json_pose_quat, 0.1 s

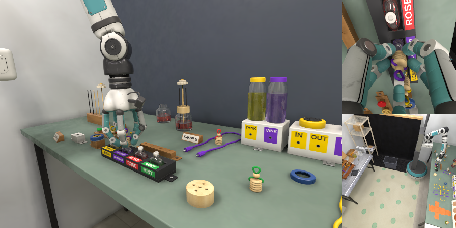R 355 -288 63, 0 -1 -100, -45 89 0, 28, tips 0 -22 146, 21 -7 147, 13 18 147, -13 18 147, -21 -7 146. Base. Camera 50 -743 249, 72 66 -21, 66 -75 -5
{"arm": {"position": [0.355, -0.288, 0.063], "rotation": [0.003, 0.234, -0.972, 0.002], "gripper": 0.028, "thumb": [0.000, -0.022, 0.146], "index": [0.021, -0.007, 0.147], "middle": [0.013, 0.018, 0.147], "ring": [-0.013, 0.018, 0.147], "little": [-0.021, -0.007, 0.146]}, "base": [0.000, 0.000, 0.000]}

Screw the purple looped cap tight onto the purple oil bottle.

{"arm": {"gripper": 0.018, "thumb": [0.000, -0.017, 0.146], "index": [0.016, -0.005, 0.147], "middle": [0.010, 0.013, 0.147], "ring": [-0.010, 0.014, 0.147], "little": [-0.017, -0.005, 0.146]}}
